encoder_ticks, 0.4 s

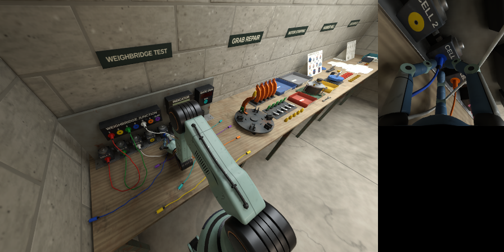R joints 1 60 117 -1 -83 60, 618 -7 894, 99 0 -16, 8 -87 49, 21, tips 0 -19 146, 15 9 147, -16 9 146. Torso joints 310. Base. Camera 40 167 1567, 62 -38 -69, -52 -85 0
2060,2731,3376,2037,1104,2734,21,0,-19,146,15,9,147,-16,9,146,310,0,0,2048

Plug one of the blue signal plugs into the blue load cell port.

2061,2716,3411,2036,1083,2734,23,0,-19,146,16,10,147,-19,10,147,310,0,0,2048
